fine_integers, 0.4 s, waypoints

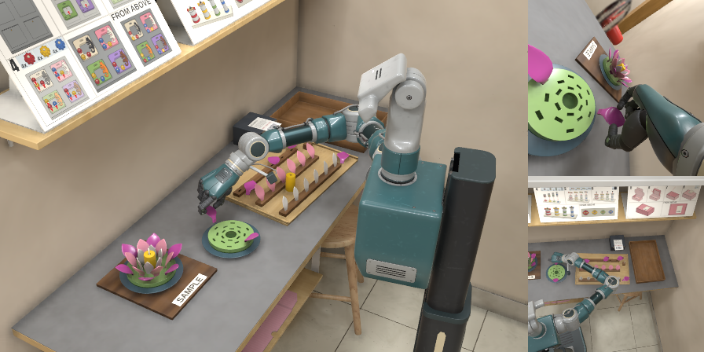R 561 -167 71, 40 7 -91, 31 93 20, 20, tips 17 23 107, 17 69 108, 6 45 63, -10 42 56, -22 42 51. Base. Camera -10 1113 1125, 25 -79 -56, -95 -30 0
56138,-16681,7091,4860,26974,1977,1965,1688,2257,10694,1691,6933,10785,625,4512,6271,-1038,4243,5611,-2181,4195,5093,0,0,0

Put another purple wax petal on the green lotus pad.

56179,-16698,5535,4848,26980,1985,451,1671,2745,10486,1793,6230,10485,624,4462,6337,-1061,4267,5597,-2122,4158,5164,-7,-6,0
